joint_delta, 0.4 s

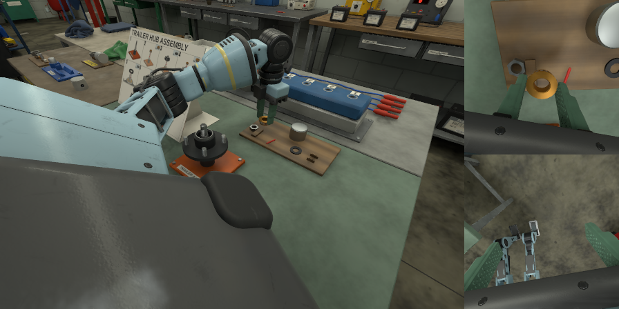R joints 10 137 42 101 134 -92 37, 444 -297 315, 0 0 -100, 0 -100 0, 110. L joints 86 71 -38 83 76 -107 15, 487 569 81, 0 1 -100, 19 -98 -1, 39. Torso joints 350. Base. Head 67 42. Camera 166 77 437, 29 69 -67, 92 -39 0

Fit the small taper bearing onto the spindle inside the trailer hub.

R501499500501500500500500 L433666550685655512584490 B500500500
